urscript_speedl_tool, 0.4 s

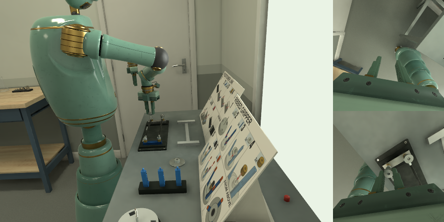R -123 428 1220, 1 100 0, 93 -1 -37, 22. L -246 335 1581, 0 100 0, 26 0 -97, 40. Base. Camera 508, -3 33 94, 100 8 0

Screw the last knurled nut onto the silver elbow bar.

speedl(in_tool([-0.001, -0.001, 0.024, 0.00, 0.00, 0.00]), a=5) # right
rq_move(255) # right
speedl(in_tool([0.000, 0.000, 0.000, 0.00, 0.00, 0.00]), a=5) # left
rq_move(162) # left
set_base([0.000, 0.000, 0.000])
